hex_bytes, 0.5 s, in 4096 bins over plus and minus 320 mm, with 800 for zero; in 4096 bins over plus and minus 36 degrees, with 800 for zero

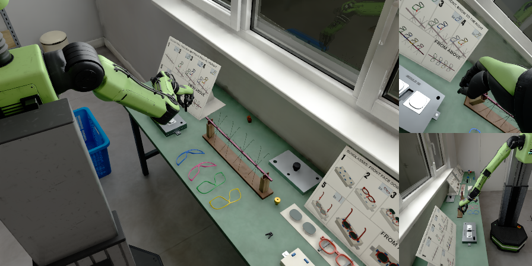R -100 988 1229, 5 100 2, 79 -5 61, 1, tips 16 38 124, 24 52 126, 5 55 125, -10 43 56. Base. Camera 1151, -2 69 72, 100 3 0

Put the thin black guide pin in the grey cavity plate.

8A87BA91A86283A5C0FE6800800800800800800800800800800800800800800800
